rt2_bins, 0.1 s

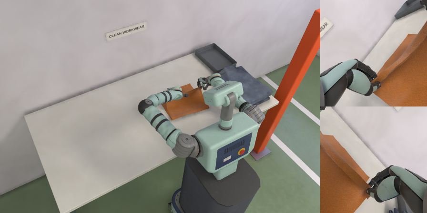R 569 -242 107, 14 0 -99, 99 3 14, 0, tips 14 35 102, 18 49 105, 4 47 104. L 583 4 107, 14 -3 -99, -98 17 -14, 2, tips 14 -36 102, 18 -50 105, 4 -50 105. Base. Camera -558 770 1554, 57 -34 -75, -49 -87 3

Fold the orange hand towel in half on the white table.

0 133 128 124 128 129 128 255 128 128 128 128 128 128 128 128 128 134 128 123 130 129 128 255 128 128 128 128 128 128 128 128 128 128 128 128
